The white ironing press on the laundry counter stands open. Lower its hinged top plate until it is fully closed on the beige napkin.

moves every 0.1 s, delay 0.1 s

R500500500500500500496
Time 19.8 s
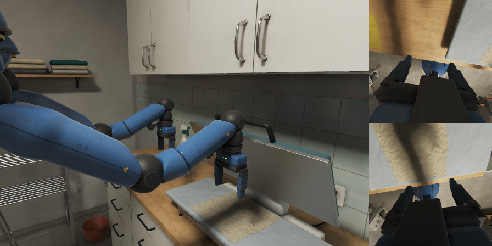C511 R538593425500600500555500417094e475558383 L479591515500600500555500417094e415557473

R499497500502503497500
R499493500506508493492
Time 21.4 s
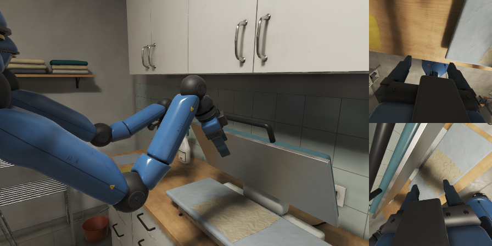C511 R534554428547582532494539408064e465569380 L479591515500600500555500417094e416557473

R500470507513513499500
R501471508512513500500
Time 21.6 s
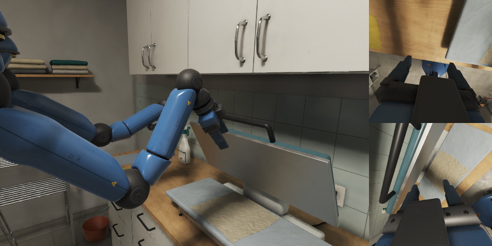C511 R533548429552578534485548414064e466568381 L479591515500600500555500417094e415557473

R503472509512513502500
R506473511513513502500
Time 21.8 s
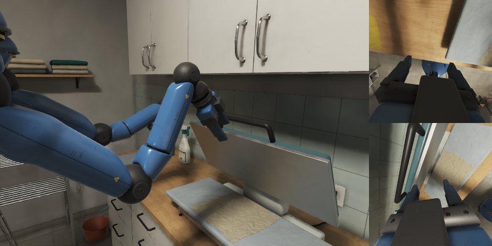C511 R534543431554576536478554418064e467565383 L479591515500600500555500417094e415557473

R508476512513513503500
R510480513512512504500
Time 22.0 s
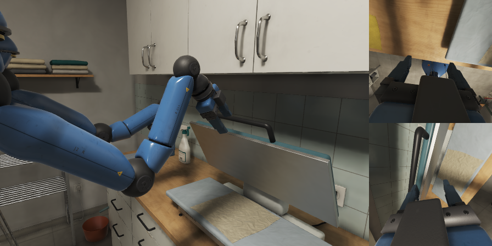C511 R535537433557573537470561427064e469562385 L479591515500600500555500417094e415557473

R513485513512512504500
R513491511512513505500
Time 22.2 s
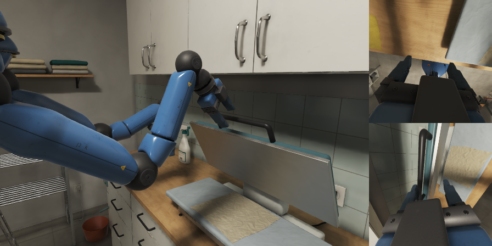C511 R538532437559571539459567439064e471559387 L479591515500600500555500417094e415557473

R511495509511512505500
R509498507509510505500
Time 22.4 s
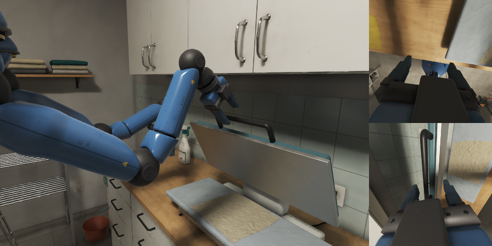C511 R541530439559570539450571449064e472557388 L479591515500600500555500417094e415557473

R506500505507507504500
R504500502504505502500
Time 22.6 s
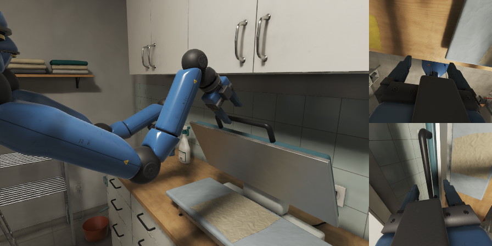C511 R543530440560570540444571457064e472555389 L479591515500600500555500417094e415557473

R502499501502502501500
hold
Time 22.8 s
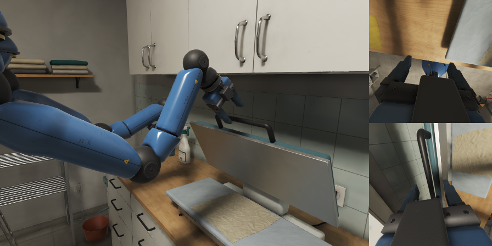C511 R544530441560570539443572461064e473555389 L479591515500600500555500417094e415557473

hold
R501501500500500500496
